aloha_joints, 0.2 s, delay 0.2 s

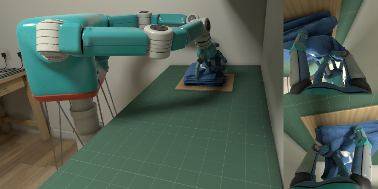R joints 84 12 -62 51 69 -71 -48, 615 35 90, 29 24 -93, -23 96 17, 0, tips 0 -7 121, 75 0 122, 0 5 119, -75 0 122. L joints 82 44 -76 62 -57 52 36, 641 125 131, 22 -65 -73, 96 27 4, 0, tips 0 7 121, 75 0 122, 0 -6 120, -83 0 119. Torso joints 378. Base. Camera 305 -949 393, -2 93 -37, 99 -2 -11
[1.428, 0.772, -1.320, 1.084, -0.992, 0.904, 0.628, 0.00, 0.000, 0.007, 0.121, 0.075, 0.000, 0.122, 0.000, -0.006, 0.120, -0.083, 0.000, 0.119, 1.470, 0.208, -1.080, 0.897, 1.212, -1.244, -0.833, 0.00, 0.000, -0.007, 0.121, 0.075, 0.000, 0.122, 0.000, 0.005, 0.119, -0.075, 0.000, 0.122, 0.378, 0.000, 0.000, 0.000]

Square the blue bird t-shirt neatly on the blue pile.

[1.477, 0.714, -1.383, 1.009, -1.044, 0.957, 0.654, 0.00, 0.000, -0.021, 0.096, 0.076, 0.000, 0.122, 0.000, 0.028, 0.084, -0.085, 0.000, 0.117, 1.474, 0.218, -1.109, 0.907, 1.234, -1.231, -0.727, 0.00, 0.000, 0.020, 0.097, 0.075, 0.000, 0.122, 0.000, -0.027, 0.085, -0.076, 0.000, 0.122, 0.378, 0.000, 0.000, -0.001]
